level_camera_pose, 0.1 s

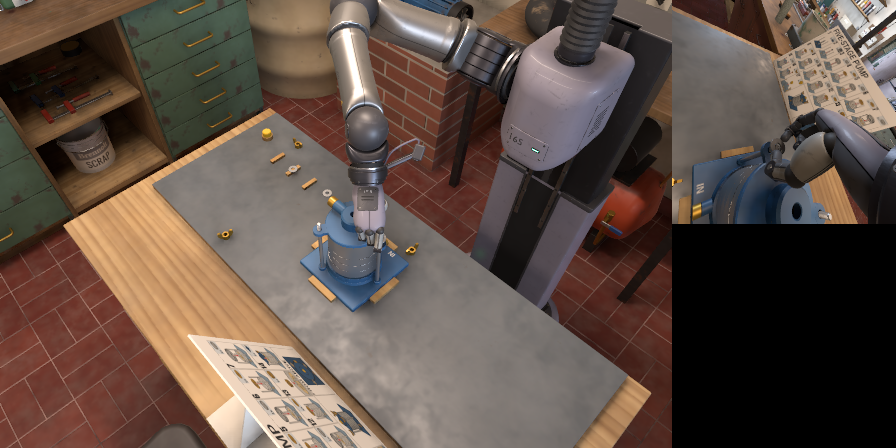R 55 726 542, 11 99 5, -11 6 -99, 9, tips 15 23 91, 16 52 91, 5 37 54, -9 36 48. Base. Camera 1755, -2 78 62, 100 3 0
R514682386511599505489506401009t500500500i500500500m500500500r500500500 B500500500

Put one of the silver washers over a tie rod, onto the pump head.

R514683386512599506488507401000t500504498i501496498
